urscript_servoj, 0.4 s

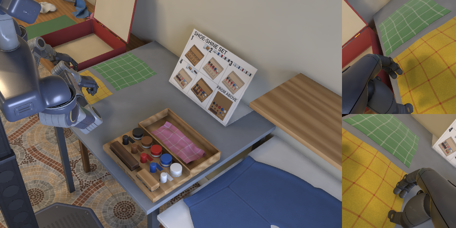R joints -47 45 -43 58 -8 -84 81, 374 259 41, 2 5 -100, 100 6 2, 32, tips 15 23 125, 23 70 126, 7 70 125, -10 41 66, -21 39 59. L joints 90 11 -36 98 38 -83 -45, 362 456 43, 3 -6 -100, -100 -6 -3, 60, tips 15 -9 124, 24 -84 125, 6 -84 125, -10 -40 66, -21 -39 59. Torso joints 663. Base. Camera -196 -1164 1290, 45 59 -67, 82 -58 4
servoj([-0.8230, 0.7838, -0.7516, 1.0091, -0.1430, -1.4617, 1.4106]) # right
rq_move(170) # right
set_thumb([0.015, 0.023, 0.125]) # right
set_index([0.023, 0.070, 0.126]) # right
set_middle([0.007, 0.070, 0.125]) # right
set_ring([-0.010, 0.041, 0.066]) # right
set_little([-0.021, 0.039, 0.059]) # right
servoj([1.5741, 0.1990, -0.6256, 1.7189, 0.6567, -1.4520, -0.7886]) # left
rq_move(96) # left
set_thumb([0.015, -0.009, 0.124]) # left
set_index([0.024, -0.084, 0.125]) # left
set_middle([0.006, -0.084, 0.125]) # left
set_ring([-0.010, -0.040, 0.066]) # left
set_little([-0.021, -0.039, 0.059]) # left
set_torso([0.663])
set_base([0.000, 0.000, 0.0000])

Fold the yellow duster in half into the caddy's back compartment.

servoj([-0.8250, 0.7727, -0.7537, 1.0023, -0.1550, -1.4496, 1.4307]) # right
rq_move(96) # right
set_thumb([0.015, 0.009, 0.125]) # right
set_index([0.023, 0.085, 0.126]) # right
set_middle([0.007, 0.084, 0.125]) # right
set_little([-0.022, 0.039, 0.059]) # right
servoj([1.5735, 0.1869, -0.6259, 1.7087, 0.6510, -1.4363, -0.8010]) # left
set_index([0.024, -0.085, 0.125]) # left
